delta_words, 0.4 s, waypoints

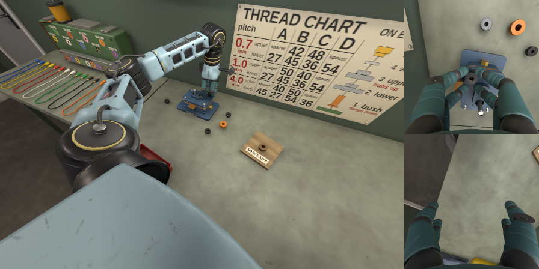R 406 244 -36, -1 100 -1, -4 1 100, 112, tips 19 -66 131, 19 66 131, -19 66 131, -19 -66 131. L 37 421 563, 0 100 0, -33 0 -94, 10, tips 18 13 131, 19 -13 131, -19 -13 131, -19 12 130. Base. Head 47 52. Camera 513, 0 79 61, 100 0 0

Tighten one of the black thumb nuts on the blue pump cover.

R away 1 cw 1i500500500m500500500r500500500 L up 1 ccw 66 open 1t500500500i500500500m500501500r500502501 B500500500
